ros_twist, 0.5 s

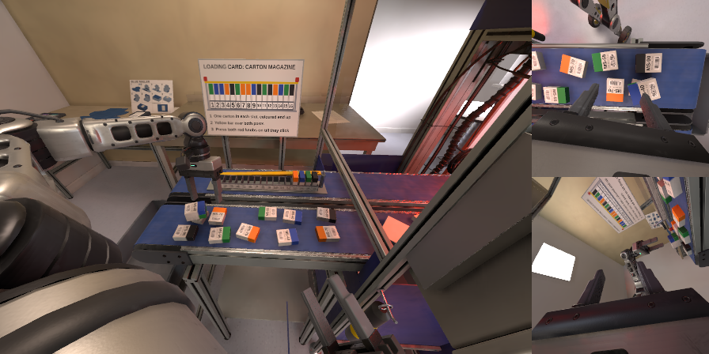R 252 43 1055, 47 84 26, -24 40 -88, 57. L 312 417 1003, -19 -19 -96, -36 92 -12, 73. Base. Head 36 38. Camera 110 51 1374, 64 46 -61, 59 -81 0

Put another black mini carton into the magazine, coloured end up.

right_twist: {linear: {x: 0.000, y: 0.000, z: 0.000}, angular: {x: 0.00, y: 0.00, z: 0.00}}
right_gripper: {position: 0.057}
left_twist: {linear: {x: -0.132, y: 0.044, z: -0.070}, angular: {x: 0.10, y: 0.23, z: 0.42}}
left_gripper: {position: 0.073}
cmd_vel: {linear: {x: 0.000, y: 0.000}, angular: {z: 0.000}}
head: {pan: 0.00, tilt: 0.00}
